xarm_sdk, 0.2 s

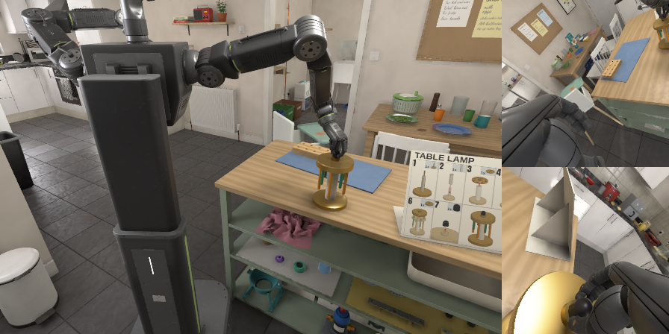R 130 -657 1043, 1 0 -100, -80 -60 -1, 19, tips 13 22 105, 20 53 105, 5 54 105, -9 36 47, -18 35 43. L 481 122 1332, -1 -2 -100, -46 89 -1, 37, tips 12 -14 105, 19 -64 105, 5 -64 105, -8 -34 55, -18 -33 50. Base. Camera -842 -379 1476, 89 4 -45, 4 -100 -1
right.set_servo_cartesian([129.7, -657.3, 1043.0, -179.7, -0.3, -53.1])
right.set_gripper_position(201)
right.move_thumb(13.4, 21.9, 104.8)
right.move_index(20.3, 53.0, 105.5)
right.move_middle(5.2, 54.2, 105.4)
right.move_ring(-8.6, 36.3, 47.0)
right.move_little(-18.4, 34.9, 42.8)
left.set_servo_cartesian([481.3, 122.4, 1331.9, -179.4, -1.1, -152.3])
left.set_gripper_position(393)
left.move_thumb(12.4, -14.3, 104.6)
left.move_index(19.5, -64.3, 105.1)
left.move_middle(5.5, -64.2, 105.1)
left.move_ring(-8.0, -34.1, 55.4)
left.move_little(-18.0, -33.2, 49.5)
base.move(0.0, 0.0, 0.0)

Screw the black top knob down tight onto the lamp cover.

right.set_servo_cartesian([129.5, -656.0, 1042.0, -179.7, 0.3, -68.6])
right.set_gripper_position(44)
right.move_thumb(13.4, 27.9, 102.8)
right.move_index(19.3, 51.0, 104.5)
right.move_middle(5.2, 52.2, 104.4)
right.move_ring(-9.0, 35.7, 47.4)
right.move_little(-18.1, 34.9, 42.8)
left.set_servo_cartesian([480.8, 122.2, 1332.1, -179.4, -1.1, -152.4])
left.move_thumb(12.6, -14.2, 104.6)
left.move_index(19.5, -65.0, 105.0)
left.move_ring(-8.0, -34.1, 55.0)
left.move_little(-17.7, -33.2, 48.8)
